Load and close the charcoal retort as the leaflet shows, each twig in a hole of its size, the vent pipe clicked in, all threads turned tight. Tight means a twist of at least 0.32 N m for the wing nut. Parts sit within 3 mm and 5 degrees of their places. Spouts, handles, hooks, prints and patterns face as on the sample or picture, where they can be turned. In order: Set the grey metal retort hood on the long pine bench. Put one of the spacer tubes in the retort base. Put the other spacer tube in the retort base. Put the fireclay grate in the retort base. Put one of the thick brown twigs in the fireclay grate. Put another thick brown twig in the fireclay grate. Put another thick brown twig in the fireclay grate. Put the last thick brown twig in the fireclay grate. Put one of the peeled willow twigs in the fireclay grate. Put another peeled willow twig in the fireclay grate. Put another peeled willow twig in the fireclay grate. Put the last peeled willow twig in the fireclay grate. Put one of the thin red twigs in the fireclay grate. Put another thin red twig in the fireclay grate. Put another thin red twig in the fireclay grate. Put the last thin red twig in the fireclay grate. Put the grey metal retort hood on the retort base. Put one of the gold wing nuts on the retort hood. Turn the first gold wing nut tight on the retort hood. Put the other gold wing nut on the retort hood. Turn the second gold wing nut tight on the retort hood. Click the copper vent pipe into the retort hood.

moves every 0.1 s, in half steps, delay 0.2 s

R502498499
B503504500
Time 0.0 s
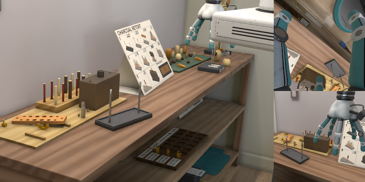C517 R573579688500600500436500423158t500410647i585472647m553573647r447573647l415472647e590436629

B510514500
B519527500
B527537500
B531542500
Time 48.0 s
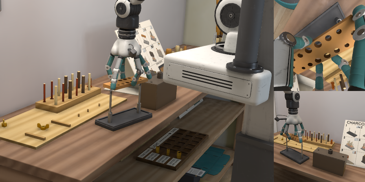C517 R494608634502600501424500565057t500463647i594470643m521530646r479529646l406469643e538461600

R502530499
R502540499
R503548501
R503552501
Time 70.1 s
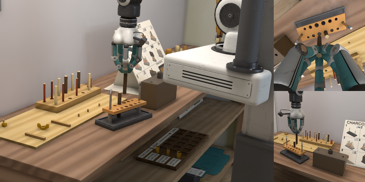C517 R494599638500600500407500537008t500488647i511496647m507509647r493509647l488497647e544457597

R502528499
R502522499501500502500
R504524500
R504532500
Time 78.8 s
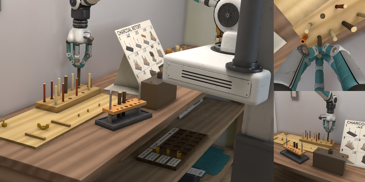C517 R447610699500600500407500537008t500490647i511497647m507510647r493511647l488496647e514510632

R558466420500442500500i485503491m489486490r510484490l515506491
R560470417500434500500
R562474416499428498500
R562476416499426498500
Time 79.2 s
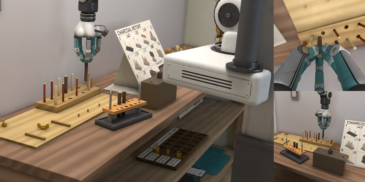C517 R456602685500600500400500504008t500490647i511497647m507510647r493511647l488496647e521488624

R560476417499422498500
R560474417499420498500
R560476417497422499500
R560476417497422499500
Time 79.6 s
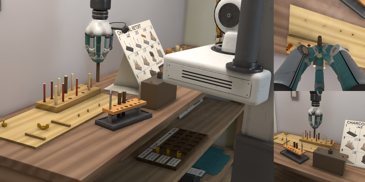C517 R469596667500600501413500450008t500490648i511497647m507510647r493510648l488496647e530471612

R560476417499424498500
R560476417499428498500
R560486417499434498500
R561498418497440499500
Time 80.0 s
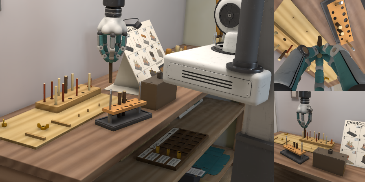C517 R483591646500600501461501408008t500490648i511497647m507510647r493510648l488496647e543458597

R550518432498452501500
R535536453500464500500
R520538473499476498500
R508530489497486499500
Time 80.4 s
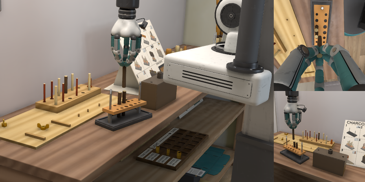C517 R494591632500600500498500400008t500490648i511497647m507510647r493510648l488496647e550454591

R504516500
hold
Rm489486489l515507490
hold
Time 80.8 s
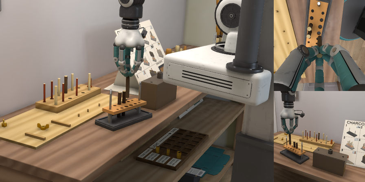C517 R496598628501600500511499401008t500490648i511497647m507510647r493510648l488496647e547455592

hold
R503506501501500502500
R504518503500500504500
R504528503
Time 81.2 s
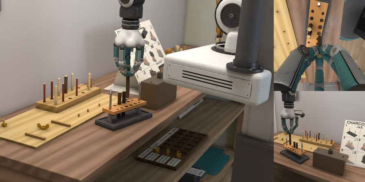C517 R496598628500600500511500401008t500490647i511497647m507510647r493510648l488497647e547455592

R502532504
R503528501
R503522501
R503526501
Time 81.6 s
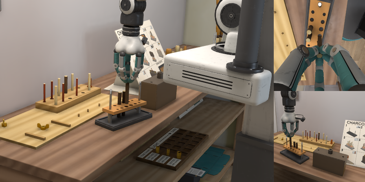C517 R496605629499600499511499401008t500490647i511497647m507510647r493510648l488497647e544457595

R503532501
R504540498
R504546498
R502538499
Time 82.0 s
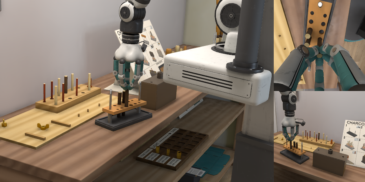C517 R496611629499600499511499401008t500490647i511497647m507510647r493510648l488497647e539460598

R503522501
R504508500
R504502500
hold
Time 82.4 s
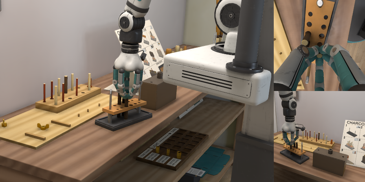C517 R496618629499600499511499401008t500490647i511497647m507510647r493510648l488497647e534464602

hold
Rt500507496i492501495m493492494r505490494l509504494
Rt500501500i499500500m499499500r501499500l501500500
Rt500499500i501500500m500501500r500501500l499500500
Rm500501500r500501500
R502500499t500499499i501500499m500500499r500500499l499500499
Rm501500499r499500499
Rt500496499i504498499m503503499r497503499l496499499
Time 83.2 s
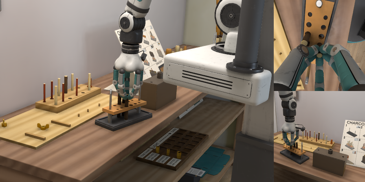C517 R497619629499600499511500401012t500488648i512497647m508512648r492512648l487496647e533464603

Rt500492499i506498500m504506499r496505499l494498500
Rt500494499i505498500m503504499r498503499l495498500
Rt500497500i502499501m501501500l498499501
R503494501r500499500l501500500
